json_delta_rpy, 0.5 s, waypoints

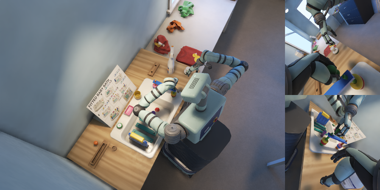R 300 -302 233, 0 0 -100, 50 87 0, 56, tips 13 5 105, 18 73 105, 4 73 106. L 334 -114 248, 4 -1 -100, -26 97 -2, 15, tips 13 -25 104, 17 -53 105, 3 -54 105. Base. Camera -107 557 1597, 37 -29 -88, -72 -69 -8

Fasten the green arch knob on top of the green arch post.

{"right": {"position": {"x": 0.0, "y": 0.1, "z": 0.0}, "rotation": {"roll": -0.1, "pitch": 0.0, "yaw": 0.0}, "grip": 0.70, "thumb": {"thumb_x": 0.0, "thumb_y": -0.1, "thumb_z": -0.5}, "index": {"index_x": 0.0, "index_y": 0.2, "index_z": 0.0}}, "left": {"position": {"x": -8.7, "y": 8.6, "z": -3.1}, "grip": 0.01, "thumb": {"thumb_x": 0.9, "thumb_y": -14.3, "thumb_z": -4.2}, "index": {"index_x": -0.5, "index_y": 9.5, "index_z": -3.1}, "middle": {"middle_x": 0.4, "middle_y": 6.7, "middle_z": -2.6}}, "base": {"forward": 0.1, "left": 0.1, "turn_left": 0.0}}
